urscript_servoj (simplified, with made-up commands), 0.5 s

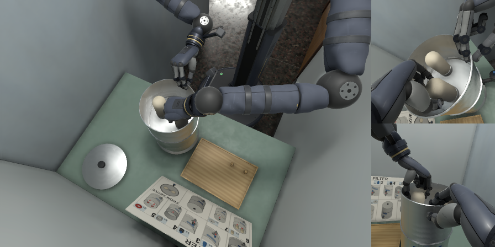R joints 57 20 -115 108 -32 -77 141, 455 70 302, 46 54 -70, 87 -12 49, 0, tips 15 39 124, 23 54 125, 5 52 126, -10 43 56, -22 42 51. L joints 45 40 -59 91 70 -55 -22, 545 134 290, 0 1 -100, -50 87 1, 28, tips 15 -17 124, 14 -75 125, 7 -44 65, -9 -41 57, -21 -40 52. Torso joints 940. Base. Camera 690 396 995, -18 -30 -94, -75 66 -6
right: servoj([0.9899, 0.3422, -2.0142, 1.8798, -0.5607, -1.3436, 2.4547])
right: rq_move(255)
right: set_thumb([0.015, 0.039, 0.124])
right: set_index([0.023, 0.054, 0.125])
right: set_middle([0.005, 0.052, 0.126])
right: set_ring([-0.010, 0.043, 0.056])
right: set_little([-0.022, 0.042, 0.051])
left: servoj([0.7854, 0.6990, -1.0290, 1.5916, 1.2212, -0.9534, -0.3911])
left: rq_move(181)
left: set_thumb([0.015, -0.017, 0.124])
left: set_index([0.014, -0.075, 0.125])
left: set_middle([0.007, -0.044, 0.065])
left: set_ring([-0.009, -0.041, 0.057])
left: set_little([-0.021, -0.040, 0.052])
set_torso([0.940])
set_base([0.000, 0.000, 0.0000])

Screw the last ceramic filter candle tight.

right: servoj([0.9883, 0.3405, -2.0144, 1.8775, -0.5654, -1.3486, 2.4546])
right: set_thumb([0.017, 0.059, 0.116])
right: set_index([0.021, 0.044, 0.121])
right: set_middle([0.005, 0.041, 0.120])
right: set_little([-0.021, 0.041, 0.052])
left: servoj([0.8558, 0.6353, -1.0385, 1.4051, 1.5321, -1.1190, -0.9721])
left: rq_move(221)
left: set_thumb([0.016, -0.039, 0.120])
left: set_index([0.017, -0.052, 0.120])
left: set_middle([0.007, -0.045, 0.063])
left: set_ring([-0.010, -0.042, 0.057])
left: set_little([-0.021, -0.042, 0.051])
set_base([0.000, 0.000, 0.0003])
